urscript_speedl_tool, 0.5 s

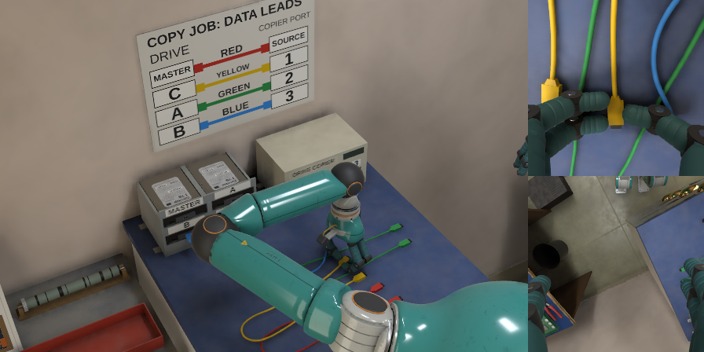R 517 966 1210, 0 100 0, -100 0 -4, 126, tips 0 -75 146, 12 74 147, -12 74 147. L 129 1290 1286, 0 100 -1, -69 1 73, 11, tips 0 14 129, 12 -14 131, -12 -14 131. Base. Camera 1290, -2 63 78, 100 4 0

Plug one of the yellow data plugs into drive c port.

speedl(in_tool([0.000, 0.000, 0.000, 0.00, 0.00, 0.00]), a=5) # right
rq_move(0) # right
set_thumb([0.000, 0.000, 0.000]) # right
set_index([0.000, 0.000, 0.000]) # right
set_middle([0.000, 0.000, 0.000]) # right
speedl(in_tool([-0.001, 0.001, -0.002, 0.00, 0.00, 0.00]), a=5) # left
rq_move(255) # left
set_thumb([0.000, -0.022, -0.014]) # left
set_index([0.000, 0.020, -0.011]) # left
set_middle([0.000, 0.017, -0.011]) # left
set_base([0.000, 0.000, 0.000])
